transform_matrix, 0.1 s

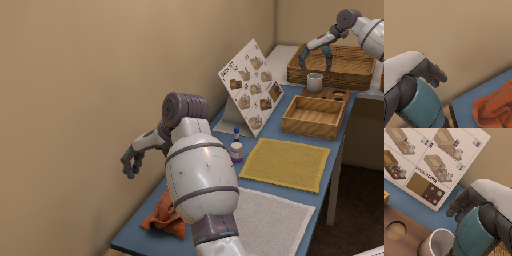R 587 -851 942, 0 0 -100, 100 0 0, 84, tips 21 6 154, 30 110 155, 6 110 155. L 837 185 1034, 0 0 -100, -100 0 0, 119, tips 22 14 152, 30 -130 154, 6 -130 154. Camera 343 943 1693, 38 -77 -50, -91 -40 -8
right matrix: 0.001 1.000 0.005 0.587 1.000 -0.001 0.002 -0.851 0.002 0.005 -1.000 0.942; gripper: 0.084; thumb: 0.021 0.006 0.154; index: 0.030 0.110 0.155; middle: 0.006 0.110 0.155
left matrix: 0.001 -1.000 -0.001 0.837 -1.000 -0.001 0.000 0.185 0.000 0.001 -1.000 1.034; gripper: 0.119; thumb: 0.022 0.014 0.152; index: 0.030 -0.130 0.154; middle: 0.006 -0.130 0.154

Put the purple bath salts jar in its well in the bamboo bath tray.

right matrix: 0.001 1.000 0.002 0.590 1.000 -0.001 0.003 -0.804 0.003 0.002 -1.000 0.962; thumb: 0.021 0.007 0.154; middle: 0.006 0.111 0.155
left matrix: 0.001 -1.000 -0.001 0.837 -1.000 -0.001 -0.001 0.186 0.001 0.001 -1.000 1.034
